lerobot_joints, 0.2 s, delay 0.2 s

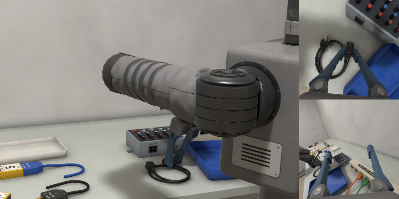R joints -17 36 64 117 -97 82 -62, 405 -527 1138, 91 42 -7, 41 -91 -2, 124. L joints 90 -11 -108 85 -134 86 -108, 479 -180 864, 33 -3 -94, -8 -100 0, 26. Camera -427 1001 1446, 63 -73 -25, -76 -66 2
{"right_j1.pos": -17.1, "right_j2.pos": 35.8, "right_j3.pos": 63.8, "right_j4.pos": 117.3, "right_j5.pos": -96.6, "right_j6.pos": 81.7, "right_j7.pos": -62.4, "right_grip.pos": 100, "left_j1.pos": 89.6, "left_j2.pos": -10.5, "left_j3.pos": -108.5, "left_j4.pos": 85.0, "left_j5.pos": -134.5, "left_j6.pos": 86.4, "left_j7.pos": -108.2, "left_grip.pos": 21}

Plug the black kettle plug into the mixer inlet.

{"right_j1.pos": -17.1, "right_j2.pos": 35.8, "right_j3.pos": 63.8, "right_j4.pos": 117.3, "right_j5.pos": -96.6, "right_j6.pos": 81.7, "right_j7.pos": -62.4, "right_grip.pos": 100, "left_j1.pos": 90.3, "left_j2.pos": -9.8, "left_j3.pos": -108.0, "left_j4.pos": 85.4, "left_j5.pos": -133.6, "left_j6.pos": 85.8, "left_j7.pos": -110.4, "left_grip.pos": 0}
